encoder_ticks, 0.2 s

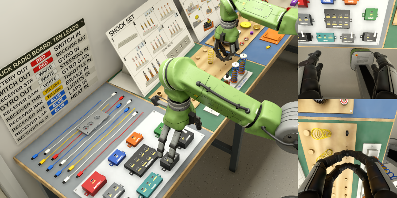R joints 4 20 39 36 141 116 -45, 609 -230 61, 0 0 -100, -100 -5 0, 1, tips 19 -8 146, 18 9 146, -18 5 145, -18 -4 146. L joints 16 -15 68 63 114 155 -173, 472 311 152, 0 0 -100, 0 -100 0, 126, tips 18 74 147, 18 -74 147, -18 -74 147, -18 74 147. Torso joints 809. Base. Camera 117 815 910, 49 -54 -69, -79 -61 -8
2088,2271,2497,2455,3657,3364,1535,1,19,-8,146,18,9,146,-18,5,145,-18,-4,146,2233,1882,2818,2760,3342,3816,84,126,18,74,147,18,-74,147,-18,-74,147,-18,74,147,809,0,0,2048

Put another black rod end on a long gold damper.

2074,2192,2633,2461,3597,3468,1314,0,19,13,134,18,-22,127,-18,-23,127,-18,24,126,2234,1881,2819,2761,3342,3816,83,126,18,74,147,18,-74,147,-18,-74,147,-18,74,147,809,0,0,2048
